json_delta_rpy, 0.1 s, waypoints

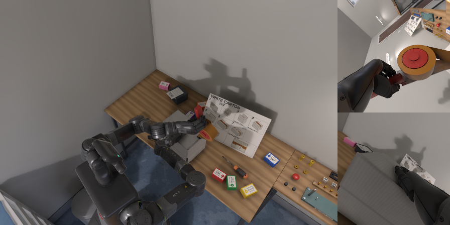R 504 146 938, 41 11 -91, 88 24 42, 29, tips 50 105 74, 26 144 96, 5 154 101, -18 145 97, -40 123 86. L 526 -27 1296, 99 12 0, -12 98 -13, 16, tips 15 -30 124, 22 -61 125, 5 -62 124, -12 -62 122, -28 -62 109. Base. Camera -23 -523 2273, 36 51 -78, 79 -61 -3

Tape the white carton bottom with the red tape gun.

{"right": {"position": {"x": 0.0, "y": -1.2, "z": -5.6}, "rotation": {"roll": -0.4, "pitch": 1.4, "yaw": -0.5}, "grip": 0.28, "thumb": {"thumb_x": -0.9, "thumb_y": -0.2, "thumb_z": 1.3}, "index": {"index_x": 1.1, "index_y": -2.2, "index_z": 2.6}, "middle": {"middle_x": -0.5, "middle_y": -2.1, "middle_z": 2.3}, "ring": {"ring_x": 0.8, "ring_y": -2.9, "ring_z": 3.3}, "little": {"little_x": 0.0, "little_y": 0.6, "little_z": -0.5}}, "left": {"position": {"x": 11.2, "y": 2.9, "z": -36.6}, "rotation": {"roll": 0.0, "pitch": 0.0, "yaw": 0.3}, "grip": 0.02, "thumb": {"thumb_x": 0.3, "thumb_y": -29.1, "thumb_z": -11.4}, "index": {"index_x": -2.0, "index_y": 17.0, "index_z": -6.0}, "middle": {"middle_x": -0.7, "middle_y": 4.9, "middle_z": -1.9}, "ring": {"ring_x": 0.3, "ring_y": 4.1, "ring_z": -1.3}, "little": {"little_x": 2.0, "little_y": 2.0, "little_z": 0.0}}, "base": {"forward": 0.4, "left": 0.3, "turn_left": 0.1}}
